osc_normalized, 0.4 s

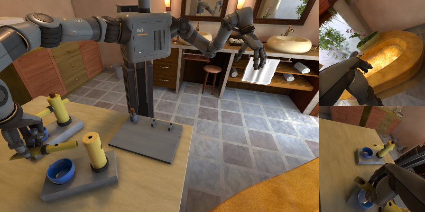R 499 -595 189, 26 -6 -96, -94 20 -26, 18, tips 18 31 123, 25 65 125, 6 65 124, -14 43 56. L 501 341 288, 0 0 -100, -100 0 0, 96, tips 17 13 122, 29 -106 123, 6 -107 125, -18 -107 121. Base. Camera 930 -416 553, -70 41 -58, 50 87 1

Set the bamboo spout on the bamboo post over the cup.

[0.000, -0.002, -0.184, 0.003, 0.006, -0.005, 0.94, 0.000, 0.000, 0.000, 0.000, 0.000, 0.000, 0.000, 0.000, 0.000, 0.000, 0.000, 0.000, 0.000, 0.000, 0.000, 0.000, 0.000, 0.000, -1.00, 0.000, 0.000, 0.000, 0.000, 0.000, 0.000, 0.000, 0.000, 0.000, 0.000, 0.000, 0.000, 0.000, 0.000, 0.000]
